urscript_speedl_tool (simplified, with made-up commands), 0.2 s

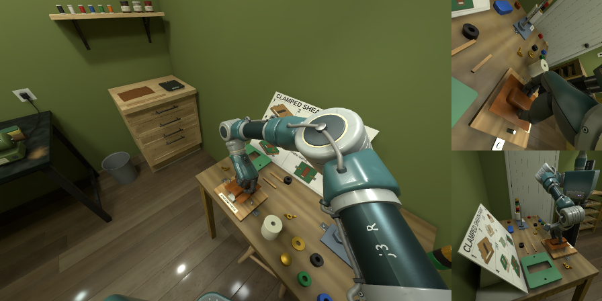R 69 510 347, -16 98 -13, 63 0 -78, 35, tips 15 17 124, 24 66 126, 6 66 125, -10 43 56, -22 42 51. Base. Camera 1352, 0 68 73, 100 0 0

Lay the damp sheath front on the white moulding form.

speedl(in_tool([0.002, 0.001, 0.002, 0.02, -0.04, -0.01]), a=5)
rq_move(204)
set_thumb([0.000, 0.000, 0.000])
set_index([0.000, 0.000, 0.000])
set_middle([0.000, 0.000, 0.000])
set_ring([0.000, 0.000, 0.000])
set_little([0.000, 0.000, 0.000])
set_base([0.000, 0.000, 0.00])
